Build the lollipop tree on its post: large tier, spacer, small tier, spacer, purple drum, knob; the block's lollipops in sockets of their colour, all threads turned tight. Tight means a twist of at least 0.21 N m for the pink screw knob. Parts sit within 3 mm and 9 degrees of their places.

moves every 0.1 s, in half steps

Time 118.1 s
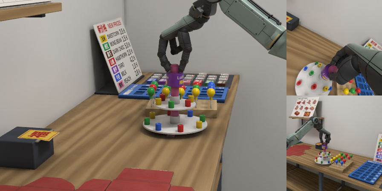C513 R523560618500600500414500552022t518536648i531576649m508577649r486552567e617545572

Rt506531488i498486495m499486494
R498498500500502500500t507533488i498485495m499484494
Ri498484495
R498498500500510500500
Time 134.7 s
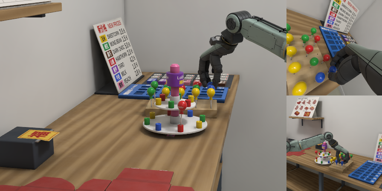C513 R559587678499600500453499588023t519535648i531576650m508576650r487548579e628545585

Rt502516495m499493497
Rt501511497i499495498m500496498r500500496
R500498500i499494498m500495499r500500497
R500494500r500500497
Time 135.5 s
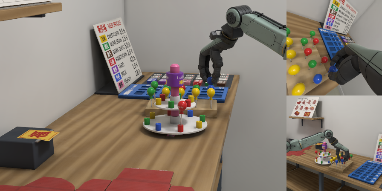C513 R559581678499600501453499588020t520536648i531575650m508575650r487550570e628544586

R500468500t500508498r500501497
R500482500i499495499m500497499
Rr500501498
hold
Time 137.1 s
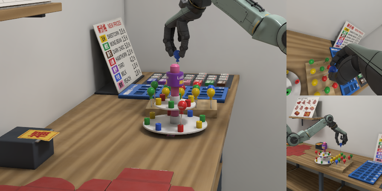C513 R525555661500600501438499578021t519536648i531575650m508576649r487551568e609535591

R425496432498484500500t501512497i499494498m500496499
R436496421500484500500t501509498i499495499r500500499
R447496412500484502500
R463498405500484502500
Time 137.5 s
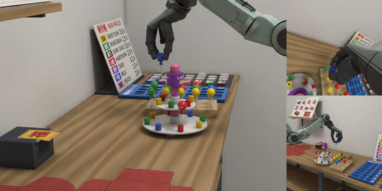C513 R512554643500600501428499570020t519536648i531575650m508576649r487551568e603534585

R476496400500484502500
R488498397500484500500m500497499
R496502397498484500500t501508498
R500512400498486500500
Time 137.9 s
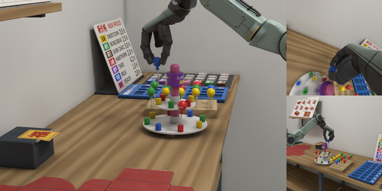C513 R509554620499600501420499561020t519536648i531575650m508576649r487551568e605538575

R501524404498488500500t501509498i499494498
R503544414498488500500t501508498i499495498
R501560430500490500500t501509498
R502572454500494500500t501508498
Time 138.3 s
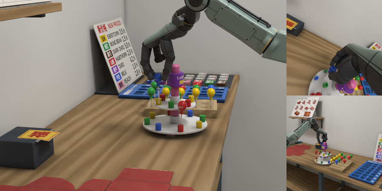C513 R509565602500600501416499554020t519536648i531575650m508576649r487551568e611543566

R500574476498496500500t501507498m500498499
R501558490
R500534496t501509498m500497499
R500516500
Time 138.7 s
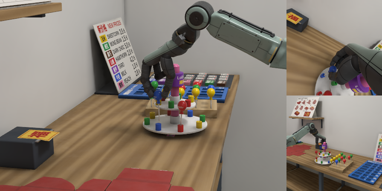C513 R509576600500600500415500553020t519536648i530575650m508576649r487551568e616545564

hold
Ri499494499
hold
hold
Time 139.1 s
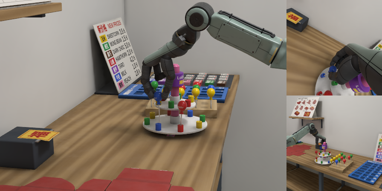C513 R509577600500600500415499553020t519536648i530575650m508576649r487551568e616545564

R500508502500500504500
R502516504500500506500t501507498i499495498
R502524504m500498499
R502526500t500506499i500496499m500498500
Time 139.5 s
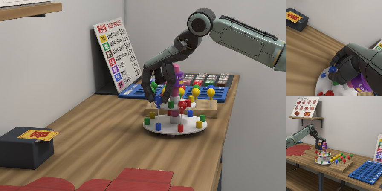C513 R509581601497600500415498553021t519536648i530575650m508576649r487551568e618546564

R504524496
R506516494t501508498i499495499
Rm500497499
Rt501507498i499496499m500498499
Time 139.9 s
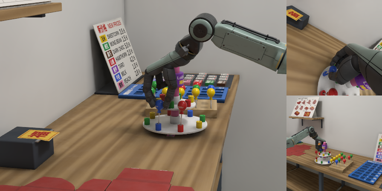C513 R510583600497600500415497553021t519536648i530575650m508576650r487551568e620547563

Rt501506499
Rt501505499i500497499
R500500500t501504499m500499500
Rt500502500i500499500
R500502500t500500499i499500500m500501500
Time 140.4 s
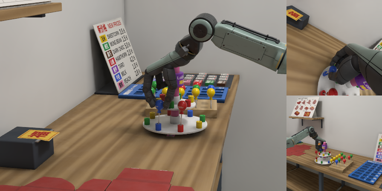C513 R510583600497600500415497553021t519535649i531575650m508576650r487551568e620547563

R500502500t500499500i500501500
Ri500501500m500501500
R500500500t500499500i500502500m500502500
R500496500t500497500i500504500m500504500
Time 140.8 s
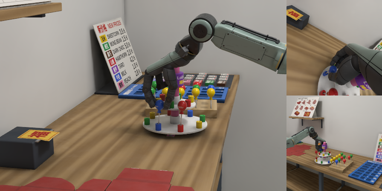C513 R510584600497600500415497553025t519534648i531577650m508578650r487551568e620547563

R500484500t500494500i500508500m500507500r500499503
R500468500t500491500i500510500m500509500r500499506
R502446500t501492500i500509500m500508500r500499506
R502426504500502502500r500499507
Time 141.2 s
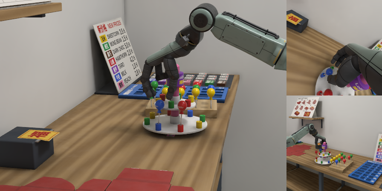C513 R510574600496600500415497553044t519525648i531588650m508588650r487550574e619546564

R507416511502504502500r500499506
R513412519504508502500r500499505
R520418532504510502500
R527432544504510502500
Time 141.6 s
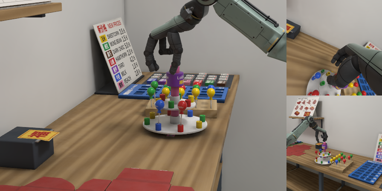C513 R514556606494600503419493558047t520524648i531589650m508589650r487549579e615545566

R536454559504512504500
R543474569506512504500
R548494578506512504500
R550508582506514504500
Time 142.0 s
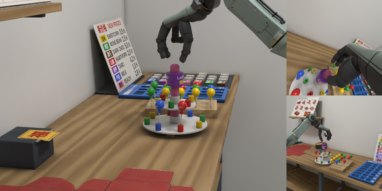C513 R524551622490599507425488565047t520523648i531589650m508589650r487549579e618545569

R550522580508516505500
R550530580508514505500
R548538578508514505500
R546542576506514504500
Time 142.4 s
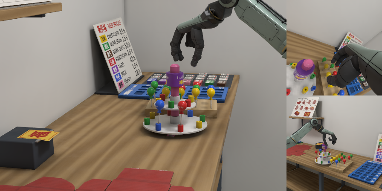C513 R535558640488598513433482572047t520523648i531589650m508589650r487549579e626548570

R545552570506512504500
R539560563506510504500
R529568544506508504500
R518566527504506502500
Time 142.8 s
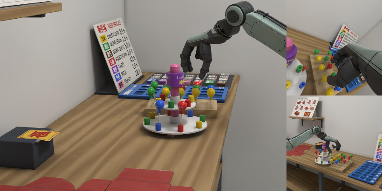C513 R542572652486598517439478576047t520523648i531589650m508589650r487549579e633550569

R509552513
R502532504
R500516500
hold
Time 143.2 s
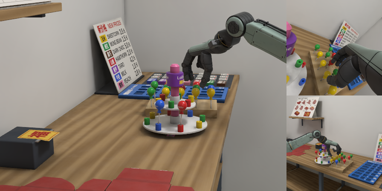C513 R543578653486597518440478577047t520523648i531589650m508589650r487549579e635550568

hold
hold
R500510498t500503500i500496500m500496500
R500522498t500507500i500493500m500493500
R500532500t500510500i500490500m500490500
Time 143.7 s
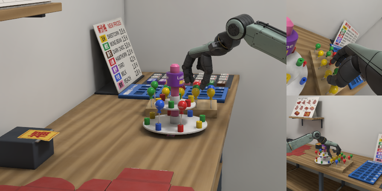C513 R543580653486597518440478577043t520525648i531587650m508587650r487549579e636550567

R500534500t500511500i500489500m500489500
R500530500i500495500m500495500
R498520500t500502500i500496500m500496500
R500510500t500498500i500499500m500499500
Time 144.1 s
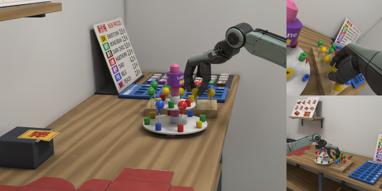C513 R543587653486597518440477577023t520535649i531577650m508577650r487549579e637551567

Rt500506498i499495499m500495498r500500499
Rt501515496i499492498m500492497r500500496
Rt501513497i499494498m500494498
Rr500500496
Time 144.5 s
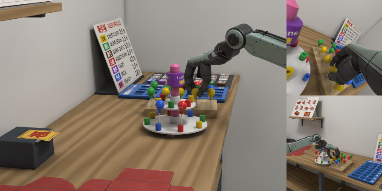C513 R543587653486597518440478577021t520536648i531575650m508575650r487549576e637551567

R500498500t501511497r500500497
R500494500t501510498r500500497
R498488500t501509498i499496499r500500497
R498478500m500495498r500501497
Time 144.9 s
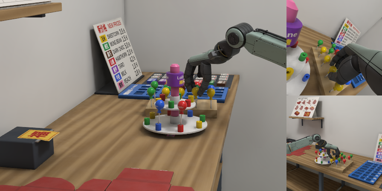C513 R543586653486597518440478577021t520535648i531575650m508575650r487549572e637551567

R500468500t501509498m500496499r500501497
R500466500t501508498r500501497
R500468500r500501497
R500482500i500497499
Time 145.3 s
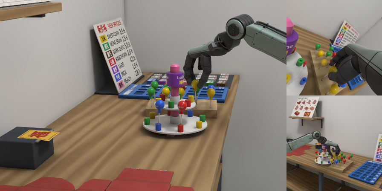C513 R543579653486597518440477577021t520535648i531575650m508575650r487550569e636550567

R500494500t500507498r500502499
R500500500
hold
R502500498
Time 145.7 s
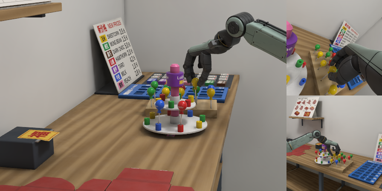C513 R543578653486597518440477577021t520535648i531575650m508575650r487552568e636550568

R507496488
R512492475500504500500
R522490454500512500500
R533490432500522500500
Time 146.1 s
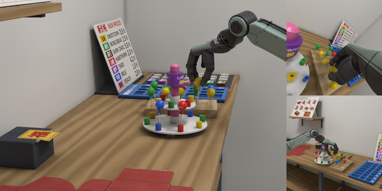C513 R546577647487597518443477579021t520535648i531575650m508575650r487552568e639551564

R534490422500530500500t501509498
R528490422500534500500t501510498i499496499m499495498
R516492425500534498500t501511497
R502494426498536498500t501512497i499495499
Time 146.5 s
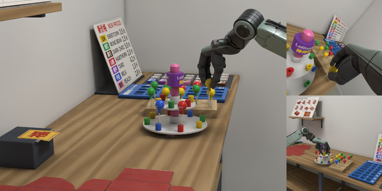C513 R552574630491597522464477590021t520535648i531575650m508575650r487552568e646552556

R486492427498536498500t501511497
R472490426498536498500
R460492425498536500500
R452494426500532500500
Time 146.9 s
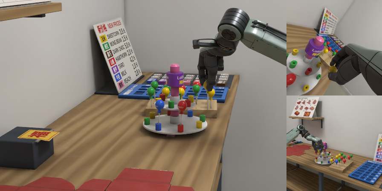C513 R547573614497597523491477597021t520535648i531575650m508575650r487552568e636551556

R457502438500524498500
R465512453498516498500
R480520472t500510498
R491522489
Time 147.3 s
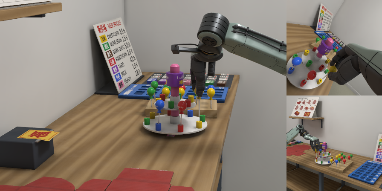C513 R540575603501597524503476597021t520535648i531575650m508575650r487552568e626549555

R498514498498500500500t500508498i499496499m500496498
Rt500506499i500498500m500497499
hold
Ri500498499r500499500
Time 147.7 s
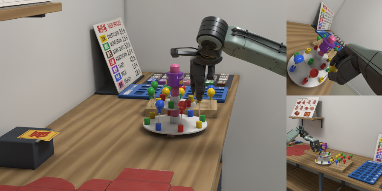C513 R540577603501597523503477597021t520535649i531575650m508575650r487552568e626549555

Rt500505498m500498499r500499501
R504502504498500504500t500504499r500499502
R505506508495500508500
R505512508496500506500t500507498m500497499
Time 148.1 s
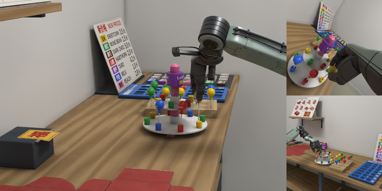C513 R540577604498598521504479598022t520534649i531575650m508575650r487551569e627550555

R502518504498500504500t501509498i499497500m500496499
R500522502t501510498r500500499
R502522502i499496499r500501498
R504518504
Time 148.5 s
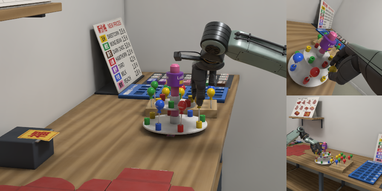C513 R540582605497598520504480598021t520536648i531575650m508575650r487551569e629550555

R506512504t500507498
Rt500506499
hold
R500502502
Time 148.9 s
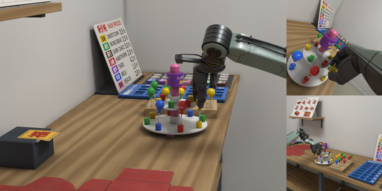C513 R541583605497598520504480598021t520535649i531575650m508575650r487552568e630550555

Rt500507498i500497499m500497499r500499501
Rt500505499i500498500m500498499
Rt500502500i500499500m500499500r499500500
Rt500499500i499500500m500500499r500501499
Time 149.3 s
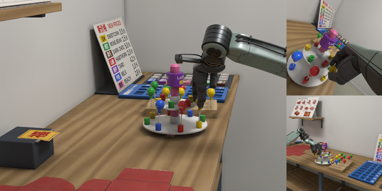C513 R541583605497598520504480598022t519534649i531575650m508576650r486551568e630550555

Ri500501500m500501500
Rt500499500
Rt500499500i500502500m500501500
R500496500t500497500i500503500m500503500
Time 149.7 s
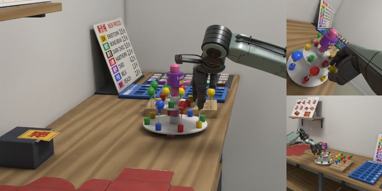C513 R541583605497598520504480598025t519533649i531577650m508577650r487552567e630550555

R500482500t500493500i500507500m500508500r500498504
R500466502t500491500i500510500m500510500r500497507
R498444506t500492500i500510500m500510500r500497508
R497428516t500496500r500499507
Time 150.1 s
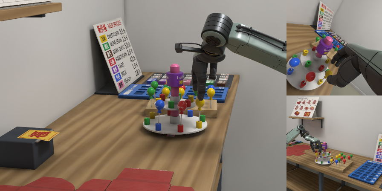C513 R541574606496598520504480598045t519524649i531588650m508588650r487549575e628550556

R493430540496500498500r500499505
R489444563494500498500
R483462585494500500500r500500502
R478480599492500499500
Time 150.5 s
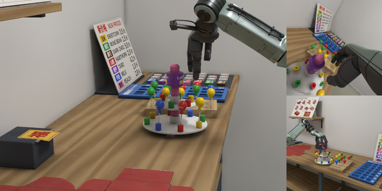C513 R538563622497599515504485599048t519523649i531589650m508590650r487548579e620547561

R470492602492500497500
R460496597492500499500
R445496590492500499500
R432496581492500499500
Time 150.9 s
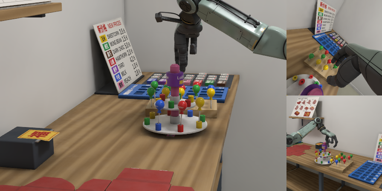C513 R528562643499600508504492600048t519523649i531589650m508590650r487549579e607540573

R425500568492500499500
R419502556494500500500
R424512544496498502500
R435524535496498502500
